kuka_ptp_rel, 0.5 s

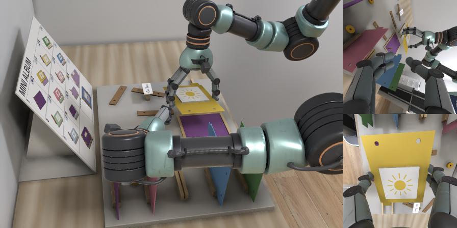R joints 2 22 115 32 -111 6, 421 -291 939, 5 13 -99, 99 12 6, 112, tips 0 -66 146, 12 63 147, -12 63 147. L joints 49 -11 38 53 -105 69, 544 -62 1019, -40 -79 -46, -35 -33 88, 24, tips 0 21 145, 12 -20 146, -12 -20 147. Torso joints 811. Base. Camera 669 601 1554, -17 -79 -59, -98 19 3

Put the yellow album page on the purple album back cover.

R: PTP_REL {A1 -7.58, A2 -9.60, A3 -3.02, A4 -17.01, A5 4.70, A6 -0.23}
R: GRIP(97.5)
L: PTP_REL {A1 0.23, A2 -0.09, A3 -0.48, A4 -0.11, A5 0.21, A6 -0.11}
L: GRIP(24.1)
